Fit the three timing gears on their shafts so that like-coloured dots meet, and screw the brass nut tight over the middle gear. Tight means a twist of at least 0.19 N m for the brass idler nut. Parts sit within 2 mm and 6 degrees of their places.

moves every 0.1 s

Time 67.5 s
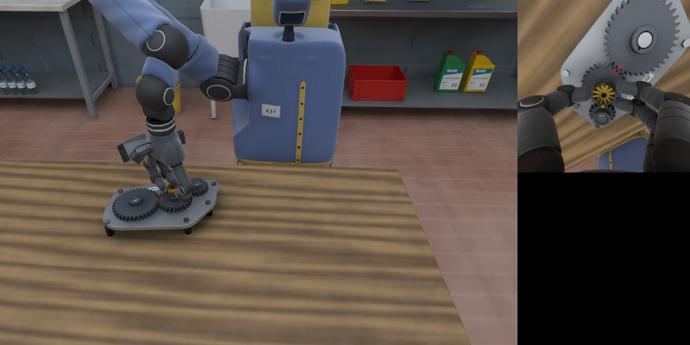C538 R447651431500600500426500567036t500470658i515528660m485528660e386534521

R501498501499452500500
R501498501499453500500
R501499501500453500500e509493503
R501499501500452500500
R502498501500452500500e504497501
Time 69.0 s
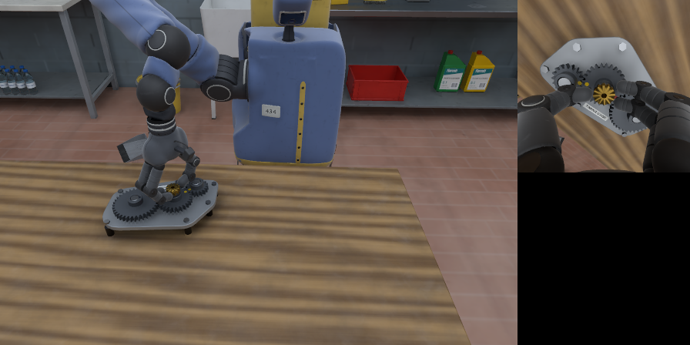C538 R447651431500600500435500424032t500473658i515527660m485527660e385535521

R501499500500505500500t500501500m500495500e489512494
R501498500500505500500t500498500i500495500m500495500e490511494
R501499500500505500500t500498500m500495500e490511494
R501499501500505500500i500496500m500499500e491512494
R501499501500507500500t500501500i500501500e489514493
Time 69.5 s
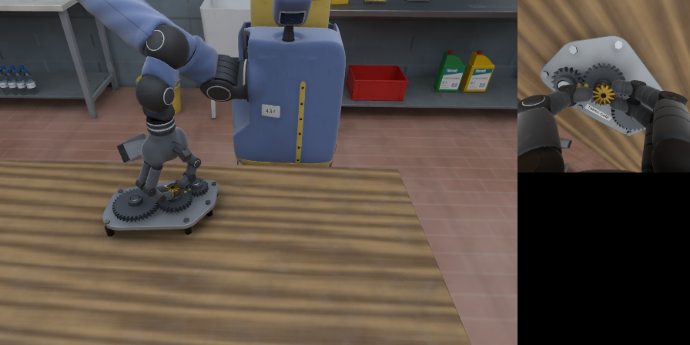C538 R447651431500600500429500430027t500472659i515521660m485521660e380541518

R501498501500511500500t500506498i500497499m500497499e489514492
R501499501500517500500t500510496i500494497m500493497
R501499501500524500500t500508496
R501498501500533500500
R501498500500542500500t500508496m500493497e496507496
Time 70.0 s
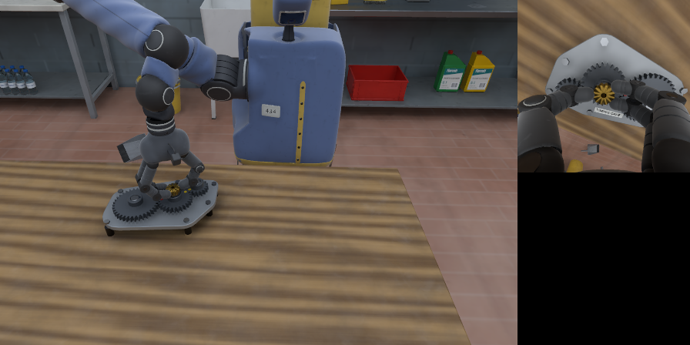C538 R447651431500600500407500462023t500474658i515520659m485520660e376546515

R501498500500547500500t500509496i500493497
R501498501500549500500t500510495m500492496e496507496
R501498500500548500500t500512495i500491497m500490496e500501499
R501498500500547500500e500500500
R501498501500546500500
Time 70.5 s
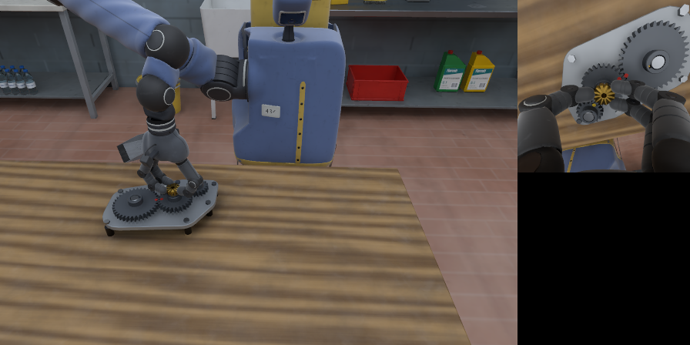C538 R447651431500600500408500540023t500475658i515520659m485520660e376547515

R501499501500547500500e495508496
R501499500500549500500
R501498501500550500500e494508496
R501498501500549499500
R501499501500549499500e495507497
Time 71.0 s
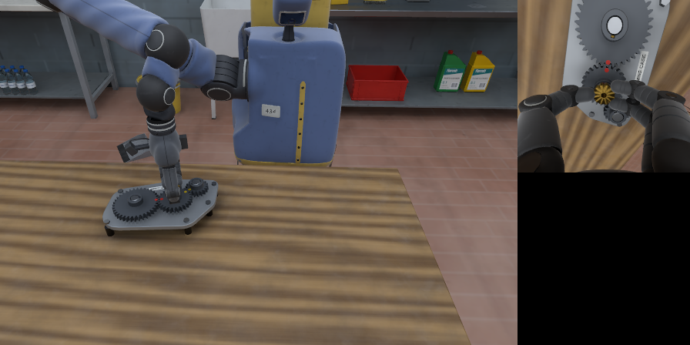C538 R447651431500600500483500599022t500475659i515520660m485520660e373551512

R501499501500550500500
R501498501500550500500
R501498501500549500500e495508497
R501499501500548500500
R501498501500547500500e497506497
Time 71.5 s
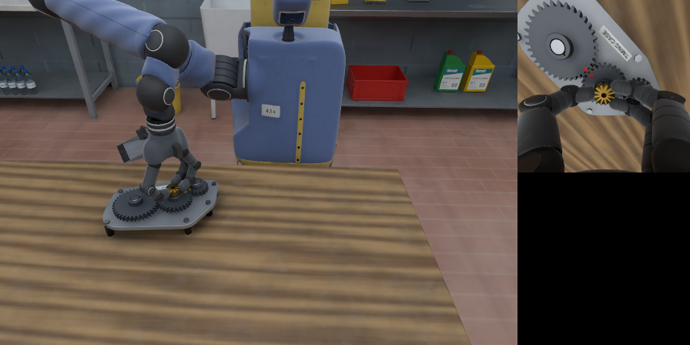C538 R447651431500600500568500573022t500475659i515519660m485520660e372554511

R501498500500547499500
R501499501500547500500e496507497
R501499501500546500500
R501498500500545500500e502497502
R501499500500545500500e505490506
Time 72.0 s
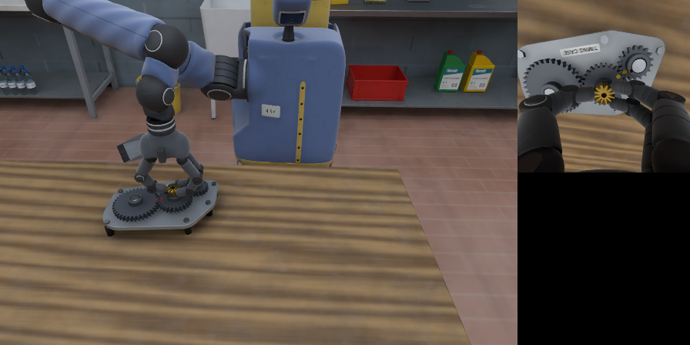C538 R447651431500600500600500495022t500475658i515520660m485520660e371555510

R501498501500545500500
R501498500500545500500e497504499
R501499500500546500500
R501498501500547500500e496506497
R501498500500547499500
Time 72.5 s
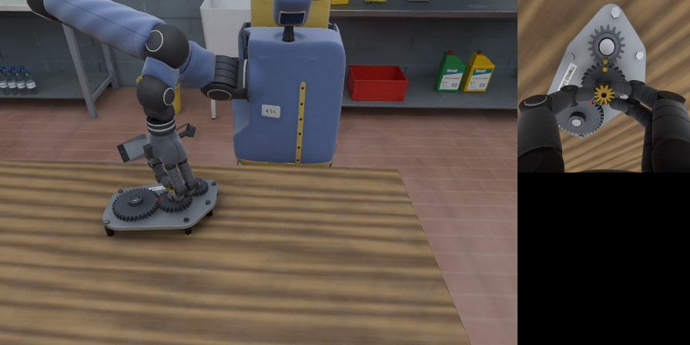C538 R447651431500600500562500421022t500475659i515520660m485520660e371556510

R501499500500547500500e499501500
R501499500500546500500e501497502
R501498500500542500500e503493504
R501499500500535500500e505490506
R501498500500524500500
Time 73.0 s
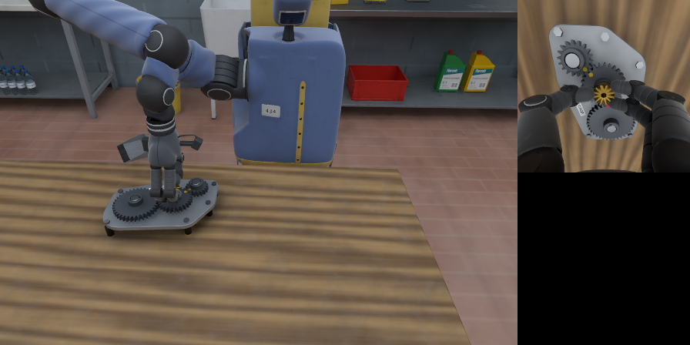C538 R447651431500600500487500401022t500475659i515519660m485519660e372553511

R501498500500512500500
hold
hold
R501499501500500500500
hold
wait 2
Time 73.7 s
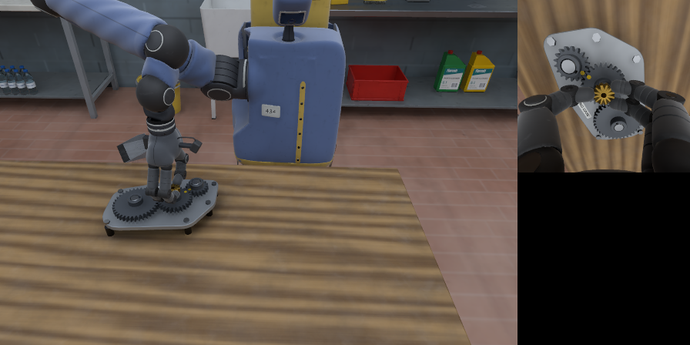C538 R447651431500600500476500403022t500475659i515519660m485519660e372553511

R501498501500497500500t500510495i500492496m500491496
R501498500500494500500t500505498i500496498m500496498
R501499500500493500500t500499500i500500501m500501500
R501499501500490500500t500499500i500502500m500502500
R501499501500482500500t500498500i500503500m500503500
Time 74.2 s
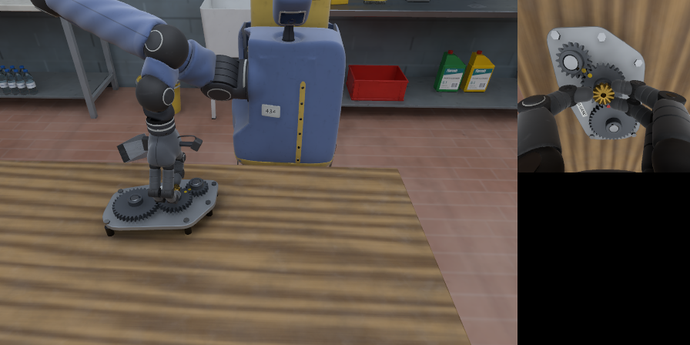C538 R447651431500600500490500400026t500473659i515521660m485521660e372553512

R501499501500474500500t500497500i500504500m500504500e501497502
R501498501500464500500t500495501i500507500m500507500
R501498501500456501500t500496500e503495503
R501499501500453501500t500500499
R501498501500452500500t500502499i500501500m500501500e502496503
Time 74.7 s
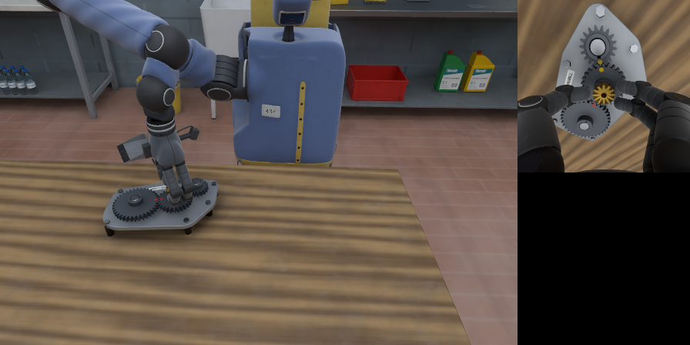C538 R447651431500600500560500420037t500469659i515528660m485528660e374550513

R501498500500452500500
R501498501499452500500e503494504
R501499501499452500500
R502498501499452500500e504495503
R501499501500452501500
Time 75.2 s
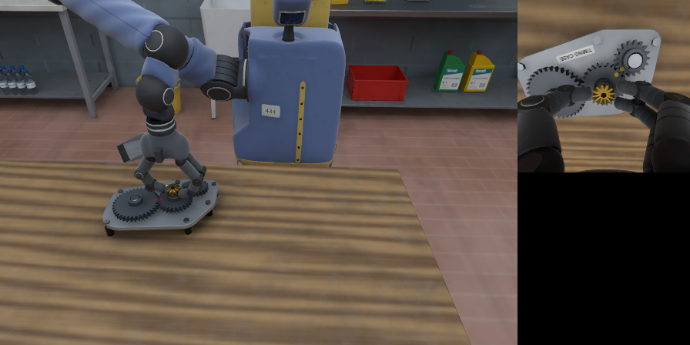C538 R447651431500600500600500498036t500470658i515528660m485528660e376547515

R501499501500452501500e505494503
R501498500500452500500
R501498501500452500500e504494504
R501499501500453500500
R502499501499452500500e505493504
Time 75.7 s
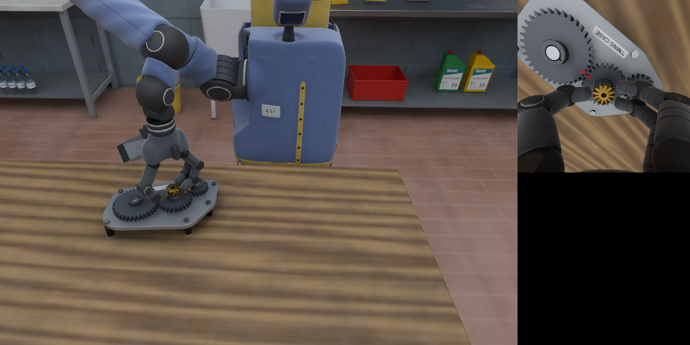C538 R447651431500600500564499577036t500470658i515528660m485528660e379543517

R501498501499452500500
R501498501499452500500
R501499501500452500500e505494502
R501499500500452501500
R502498501499452501500e507492504
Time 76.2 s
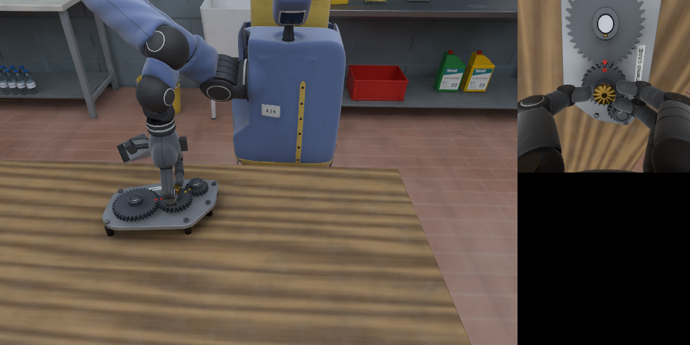C538 R447651431500600500479500598036t500470658i515528660m485528660e383538519

R501498501499453500500
R501498501500452500500e506493504
R501499501500452500500
R502498501500452500500e507492504
R501499501500452500500
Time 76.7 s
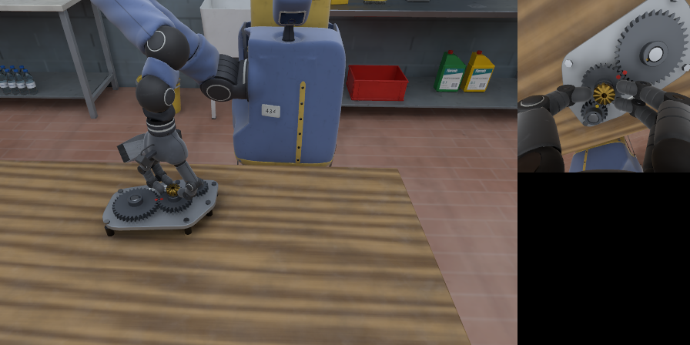C538 R447651431500600500411500545036t500470658i515528660m485528660e387534521

R501499501499452500500e508492504
R500499501499452500500
R501498501499452500500
R501499501500452500500
R502499501500452500500e503498500
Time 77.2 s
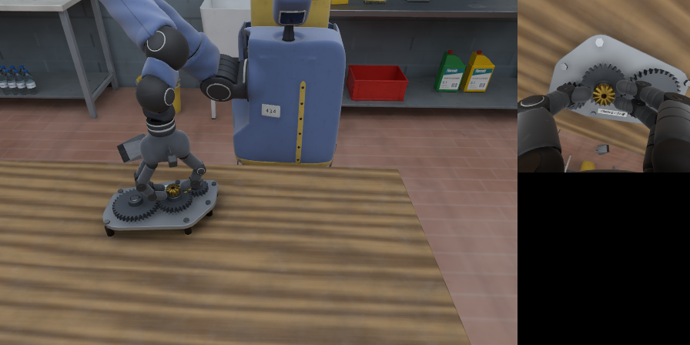C538 R447651431500600500406500466036t500470658i515528660m485528660e391529523

R501498501500458500500e492508496
R501498501500466500500e479521490
R500499501500477500500e479522489
hold
hold
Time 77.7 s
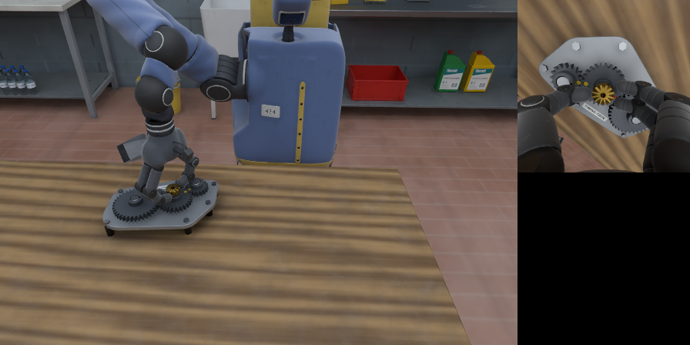C538 R447651431501600500437501423036t500470658i515528660m485528660e385536521

hold
Rt500501500i500499500m500499500
R500499500500502500500t500505500i500495500m500495500e494506496
R501499500500504500500i500495500e490510495
R501499501499505500500t500504500i500495500m500495500e490512494
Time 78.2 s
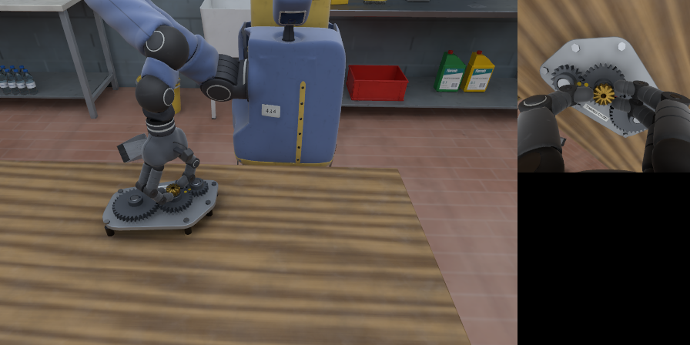C538 R447651431501600500434500425028t500473659i515524660m485524660e384537520

R501498501500505501500t500498500i500495500m500495500e490512494
R501498501500505500500i500495500m500495500
R501499500500506500500i500495500m500499500e490512493
R501499501500509500500t500504499i500499499m500499499e488516491
R501499501500513500500t500508497i500496497m500495497
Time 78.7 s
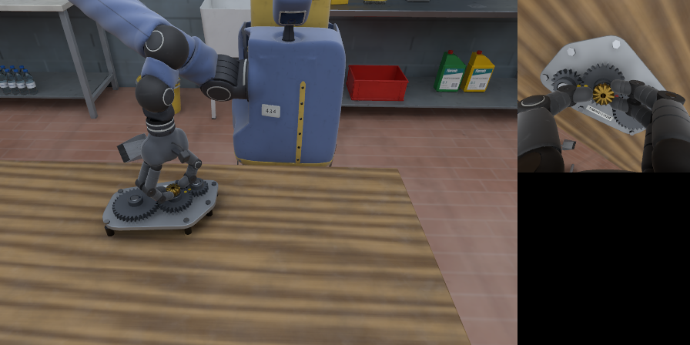C538 R447651431501600500424500435026t500472659i515520660m485521660e379543517

R501499501500520500500t500511495i500493496m500491496
R501498501500527501500
R501498501500536500500t500510495
R501498501500545500500
R501498501500549500500t500510496e495508496
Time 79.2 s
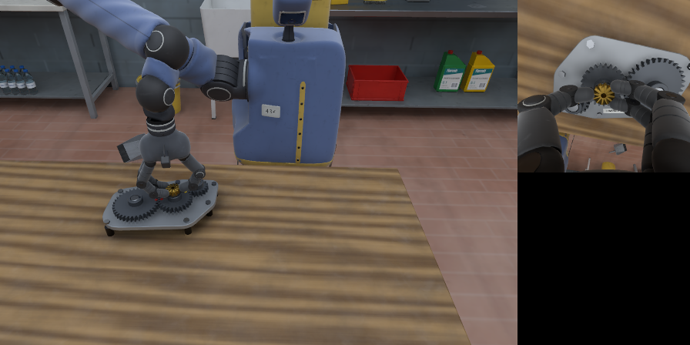C538 R447651431500600500400500494023t500474658i515519660m485520660e376547515

R501498501500549500500e498503498
R501498501500548500500e499500500
R501498501500546500500
R501498501500546500500e496506498
R501498500500548499500
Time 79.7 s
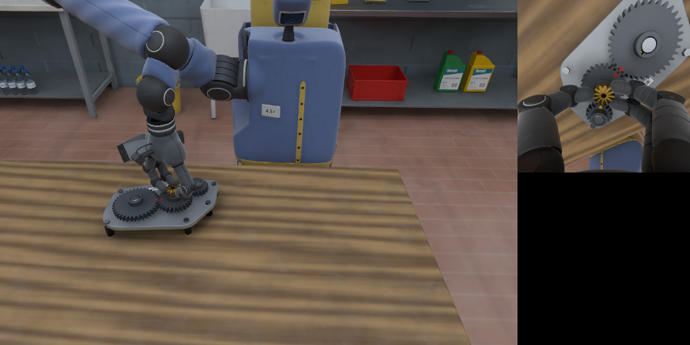C538 R447651431500600500432500573023t500474658i515519660m485520660e375548514

R501498501500549500500e494508497
R501498501500550500500
R501498501500549500500e496507496
R501498501500548500500
R501498501500547500500e496507496
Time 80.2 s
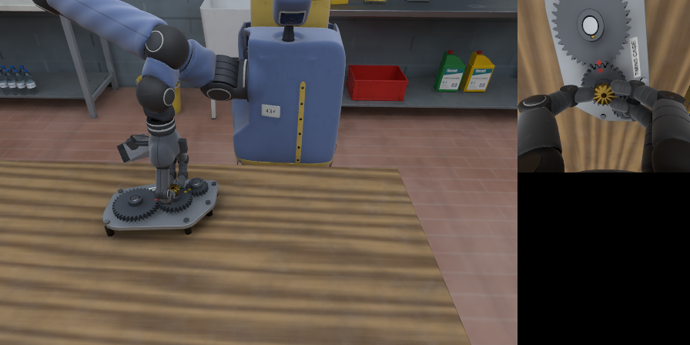C538 R447651431500600500517500599023t500474658i515519660m485520660e373552512

R501498500500547500500
R501498501500547500500e496507497
R501498501500547500500
R501498501500547500500e496506497
R501498500500547500500
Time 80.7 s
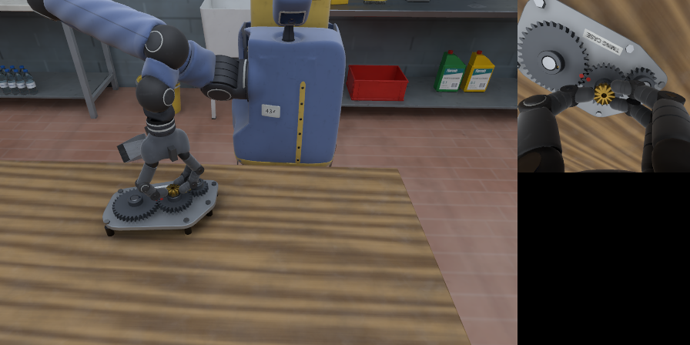C538 R447651431500600500587500550023t500475658i515519660m485520660e371555510

R501498500500547500500e496506497
R501498500500546500500
R501498501500545500500e502496504
R501498500500545500500e504491506
R501498501500545500500
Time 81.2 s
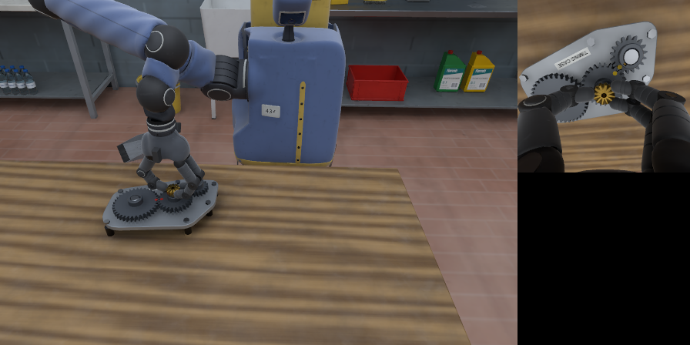C538 R447651431500600500595500467023t500475658i515520660m485520660e372554511

R501498500500545499500e497505499
R501498500500546499500
R501498500500547500500e497506497
R501498500500548500500
R501498500500547500500e499502499
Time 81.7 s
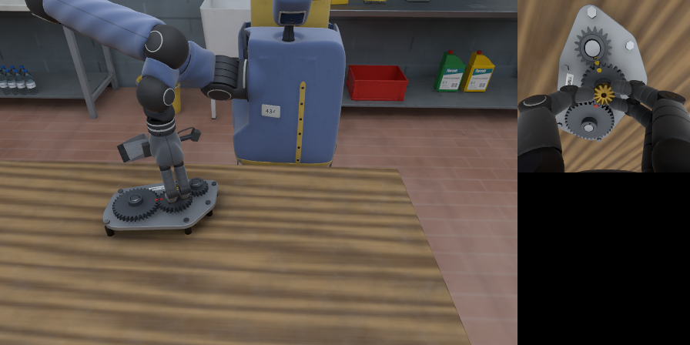C538 R447652431500600500536500407023t500475658i515519660m485520660e370556510

R501498500500545500500e501498501
R501498500500540500500e505490505
R501498500500534500500e505489507
R501498500500522500500
R501498500500510500500
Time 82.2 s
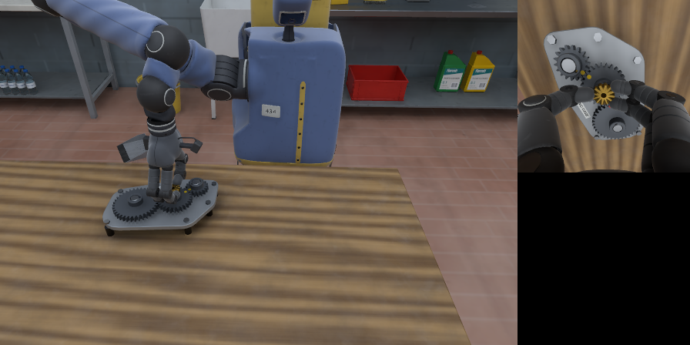C538 R447652431500600500479500402023t500474658i515519660m485520660e373553511

hold
hold
R501498501500500500500
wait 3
R501498500500497500500t500508496i500495498m500494497
R501498500500494500500t500503498i500498499m500497499
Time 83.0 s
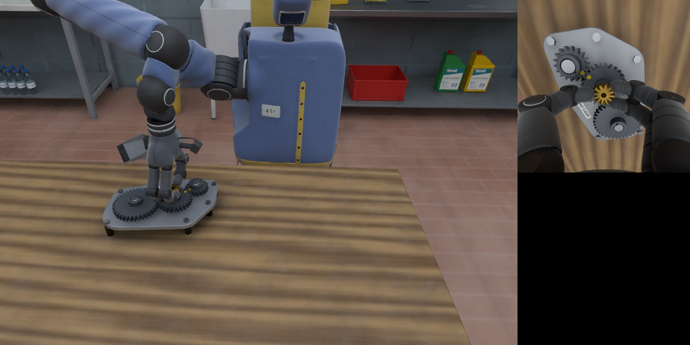C538 R447652431500600500478500403023t500474658i515519660m485520660e373553511

R501498500500492500500t500499500i500501500m500501500
R501498501500490500500t500498500i500502500m500502500
R501499501500483500500t500497500i500503500m500504500
R501499501500475500500t500496500i500504500m500504500e501498502
R501499501500465500500i500506500m500506500
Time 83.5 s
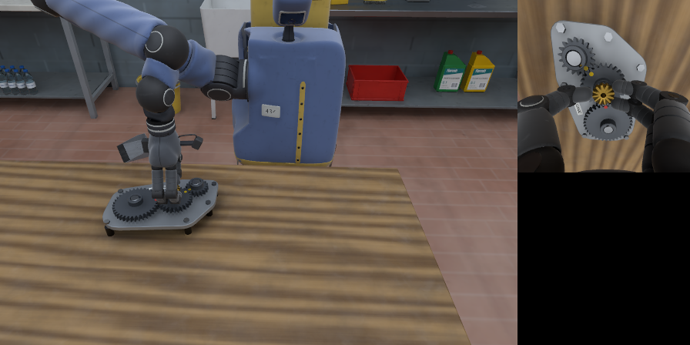C538 R447652431500600500505500400031t500470658i515523660m485524660e373552512

R501498501500457500500t500499500e502496503
R501498501500453500500t500501500
R501498501500451500500e503495503
R501499501500450501500i500501500
R501499501499450501500t500501500e504494503
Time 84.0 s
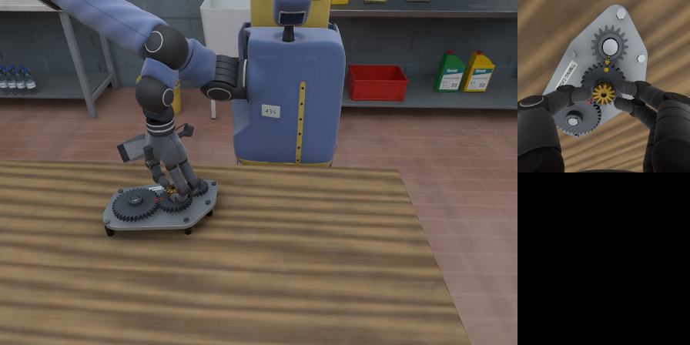C538 R447652431500600500580500440036t500470658i515528660m485528660e375549513

R501498501499451500500
R501498501500451500500e503494504
R501499501500451500500
R502498500500450500500e505494503
R501498501500451500500
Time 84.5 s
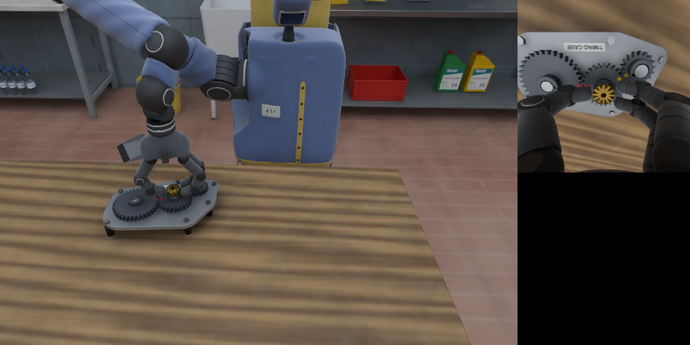C538 R447652431501600500596499528035t500470658i515528660m485528660e377545516

R501498501499451501500e505493503
R501499501499451501500
R501499501500451500500e505493503
R501499501500450500500
R501498500499450500500e505494504
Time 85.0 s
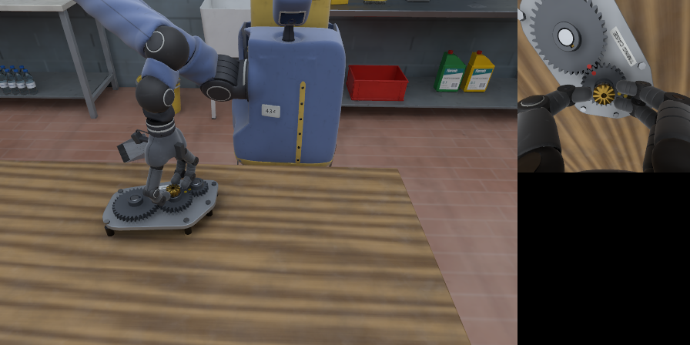C538 R447652431500600500536500593035t500470658i515528660m485528660e381541518

R501499501499451500500
R502498501500451500500e506493504
R501498501500450500500
R502498501499450500500e507492504
R501499501499451500500
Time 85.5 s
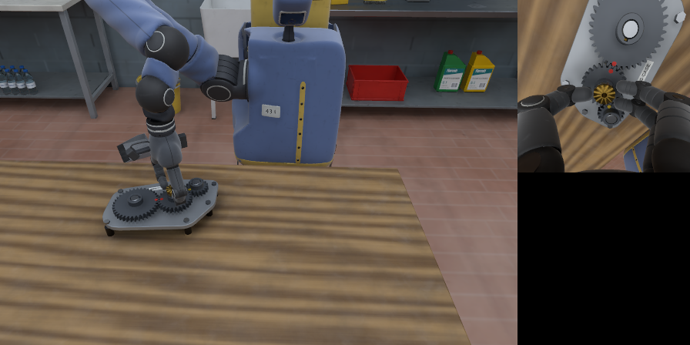C538 R447652431500600500447500584035t500470658i515528660m485528660e384536520

R501498501499451501500e508492504
R501499501500451501500
R501499501500451500500e508492503
R501499501500451500500
R501498501499451500500
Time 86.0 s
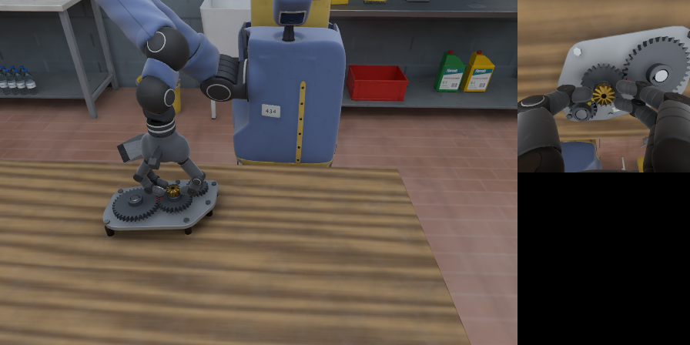C538 R447652431500600500400500509035t500470658i515528660m485528660e389531522

R501498501500459500500e493507498
R501498501500468500500e480520491
R500500501500482500500e482519491
R500499500500494500500
R502498501
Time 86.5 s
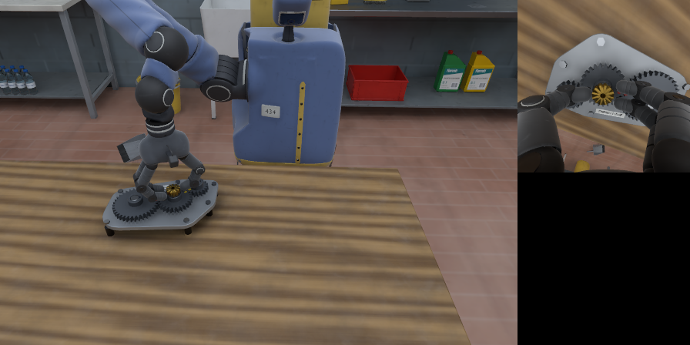C538 R447652431500600500408500461035t500470658i515528660m485528660e385536521

hold
Rt500503500i500496500m500496500
R501499501500502500500t500505500i500495500m500495500e494506497
R501499501500504500500i500495500m500495500e491510495
R501499501500505500500t500499500i500495500m500495500e490511494
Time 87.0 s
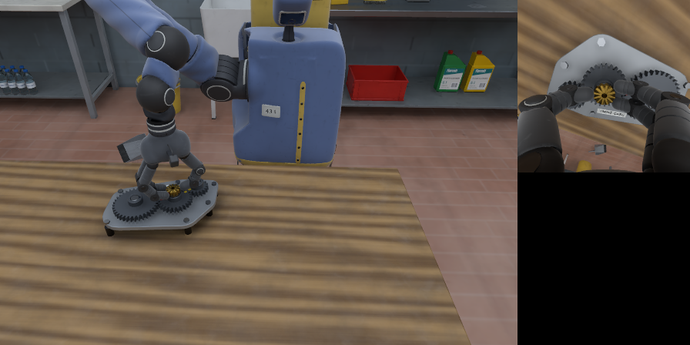C538 R447651431500600500407500464028t500474659i515524660m485524660e383538520

R500499500500505500500i500495500m500495500e490512494
R500499500500505500500t500498500i500495500m500499500e490512493
R501499501500506500500t500505498i500497498m500497498e491512493
R502498501500509501500t500512495i500494496m500493496e489514492
R501498501500512501500t500514494i500493496m500491495
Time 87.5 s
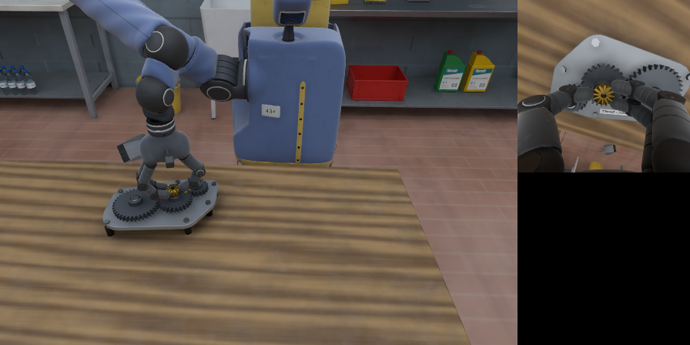C538 R447652431500600500403500475024t500474658i515520660m485521660e379543516

R501498501500519500500t500510496i500494497m500492497
R501498501500527500500t500513494i500491496m500490496
R500498501500536500500t500514493i500489495m500488495
R501498500500543500500t500516492m500487494e495508496
R501498500500546500500i500489495
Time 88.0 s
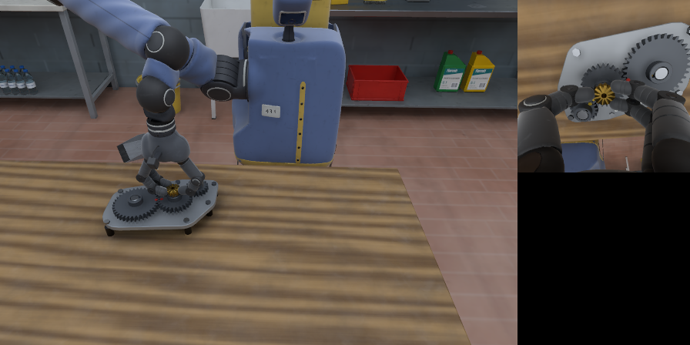C538 R447652431500600500405500530022t500475658i515519659m485520660e376547514

R501498501500546500500e499501500
R500498501500546500500i500488495
R500498501500547500500e497504499
R500498501500547500500
R501498501500547500500e495507497
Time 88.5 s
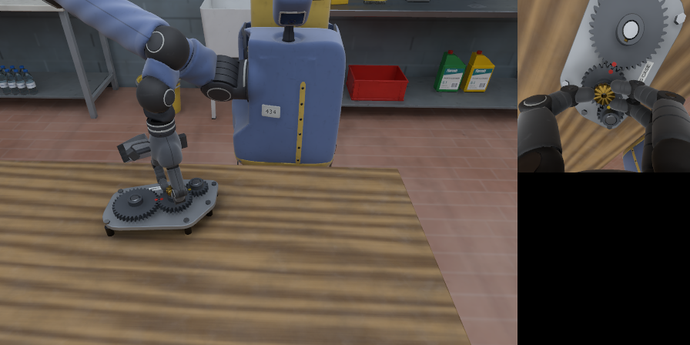C538 R447652431500600500462500592022t500475658i515519660m485520660e375549514

R501498501500547500500
R501498501500548500500e495507497
R501498501500548500500
R501498501500547500500e494507497
R501498501500547500500
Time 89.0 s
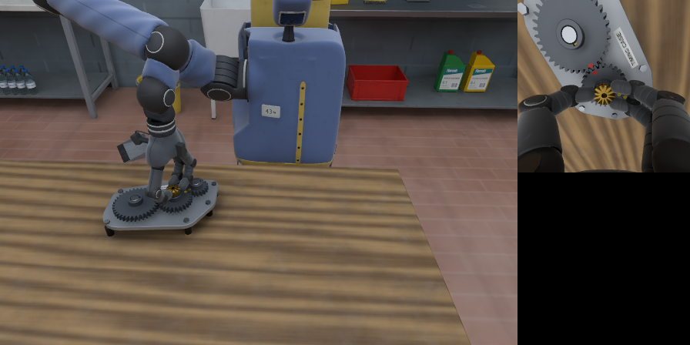C538 R447652431500600500547500588022t500475658i515519660m485520660e373552512

R501498501500545500500e501496503
R501498501500542499500e504492506
R502497501500538500500
R502498499500534500500
R502498498500532500500e498505498
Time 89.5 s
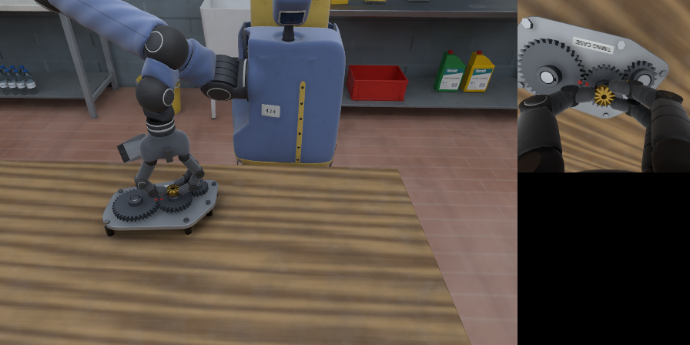C538 R447652431500600500595500532021t500476658i515517659m485521660e373551512

R502498498500531500500
R501499500500497500500
R501499501
hold
hold
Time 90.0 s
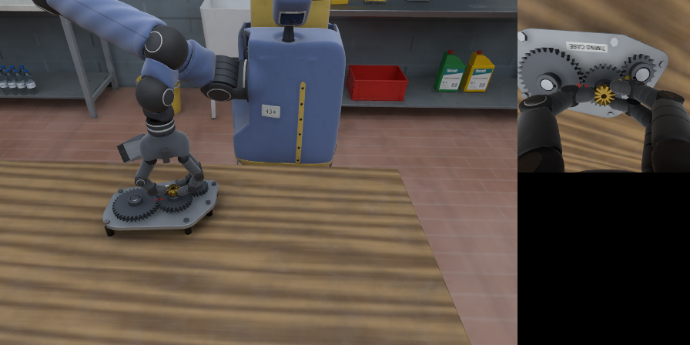C538 R447652431501600500597499524022t500476658i515519660m485520660e373552512

hold
Rt500513494i500491495m500489495
R501498501t500505497i500496498m500495498
R501497501t500499500i500500501m500501500
Rt500498500i500501500m500502500
R501497501t500497500i500503500m500503500
R501496501t500497500i500504500m500503500
R501491501t500490501i500513499m500511499
